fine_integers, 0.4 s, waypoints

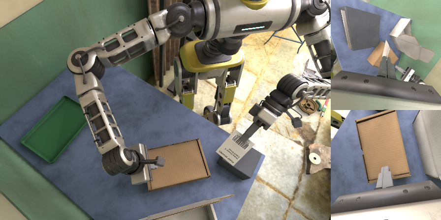R 405 -366 113, 0 42 -91, 100 1 0, 0. L 390 -56 192, 41 -57 -71, 42 -57 70, 0. Base. Camera 525 -372 802, -42 12 -90, 21 98 3
40473,-36594,11297,-19724,-19877,-4386,0,39020,-5610,19233,22656,7360,2926,0,0,0,0

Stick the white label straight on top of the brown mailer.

40466,-36591,11294,-19722,-19873,-4396,23,40399,-20823,17979,23191,4528,1811,15,3,-1,-1
